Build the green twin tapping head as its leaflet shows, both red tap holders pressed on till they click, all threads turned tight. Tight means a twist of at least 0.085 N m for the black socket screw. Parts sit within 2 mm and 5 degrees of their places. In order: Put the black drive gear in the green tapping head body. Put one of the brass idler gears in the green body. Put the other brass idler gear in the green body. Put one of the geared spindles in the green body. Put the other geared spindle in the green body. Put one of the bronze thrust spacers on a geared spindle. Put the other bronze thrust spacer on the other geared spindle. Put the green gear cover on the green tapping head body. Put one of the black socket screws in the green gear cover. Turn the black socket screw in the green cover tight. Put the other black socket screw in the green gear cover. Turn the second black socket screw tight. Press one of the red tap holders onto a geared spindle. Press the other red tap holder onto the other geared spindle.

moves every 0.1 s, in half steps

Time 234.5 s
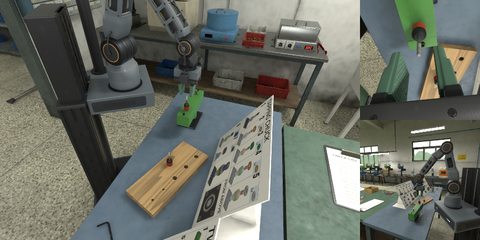C539 R504616430501600499594499465033e450506456

R482494454502520502500
R477514445500534500500
R474526439500546500500
R474530437500552500500
R473532435498556500500
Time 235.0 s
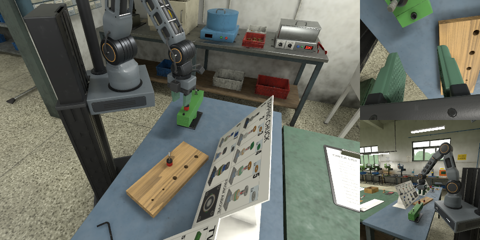C539 R498619415500600501577500436041e452507450

R474530437498558500500
R474528439498558500500
R476526439500558500500
R476524437500558502500
R476520437498558502500
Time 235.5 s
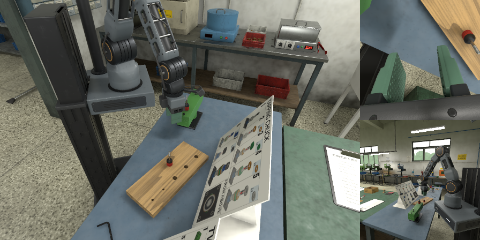C539 R491626399500600500533500406041e456511439

R476518437498556500500
R476518439500552500500
R478518442500548500500
R481518446498542500500
R482522454498536500500
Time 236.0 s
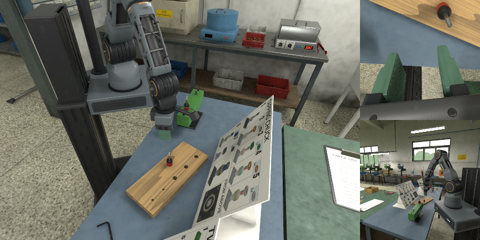C539 R484631383500600500487500401041e456516428

R485526462500530500500
R491528475500524500500
R496526486498520500500
R497516494
R500506498
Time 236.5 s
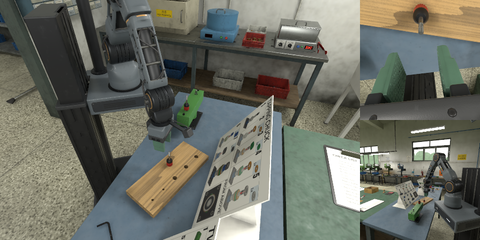C539 R482638377500600500467500406041e458520421

R500500500500500500500
hold
R502500498
R511506492
R521516489
R526530486
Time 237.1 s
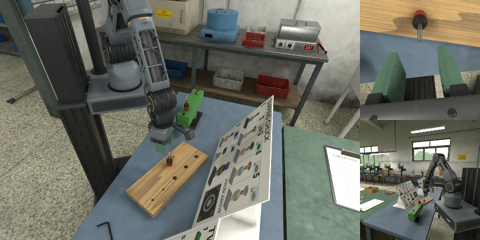C539 R484639375500600500467500406041e459522420

R524542485
R517550490
R508550497
R502546500500500500500
R500540500
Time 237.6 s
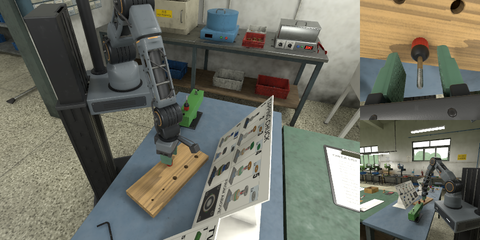C539 R488652373500600500467500406041e465531413

R500530500
R500520500
R500510500
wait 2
R500500500500500500460
hold
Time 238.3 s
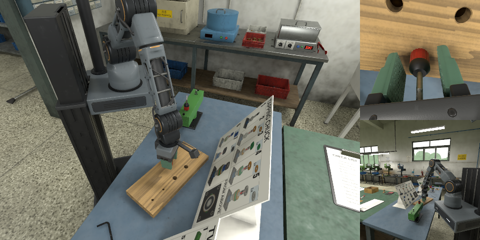C539 R488657373500600500467500406041e466534410

hold
hold
hold
hold
hold
